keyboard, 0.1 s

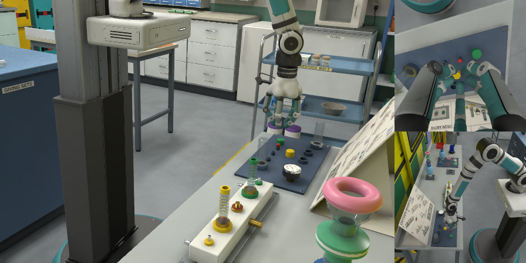R 283 420 1141, 1 100 -1, 99 -1 -13, 23, tips 0 -19 147, 18 -6 147, 11 16 146, -11 16 147, -19 -6 147. Base. Camera 515, 2 38 93, 100 -4 0

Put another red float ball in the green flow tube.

> x1
